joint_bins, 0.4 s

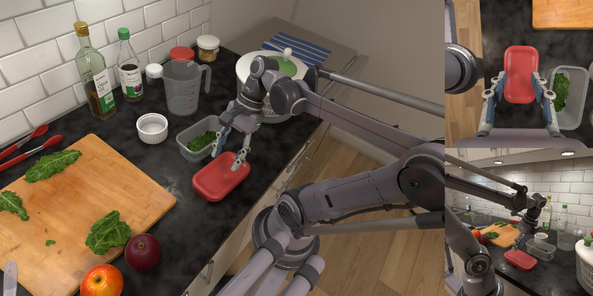R joints 27 -24 110 20 99 66, 218 -20 95, 1 38 -93, 100 -3 0, 51. Camera -17 390 656, 35 -57 -75, -79 -61 10

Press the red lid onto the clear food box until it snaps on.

126 149 171 129 126 134 96
